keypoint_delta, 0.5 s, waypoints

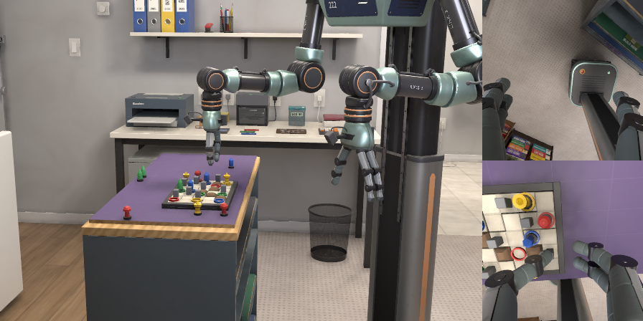R -85 371 1747, 0 100 4, 9 -4 100, 26, tips 0 -22 145, 12 21 147, -12 21 146. L 256 337 1292, 0 100 0, -43 0 90, 126, tips 0 75 145, 12 -74 147, -12 -74 147. Base. Camera 464, 0 21 98, 100 -1 0

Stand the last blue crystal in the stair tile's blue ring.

R546515700503500495498500504t500500500i500501500m500500500 L500499502500501499500500499 B500500500
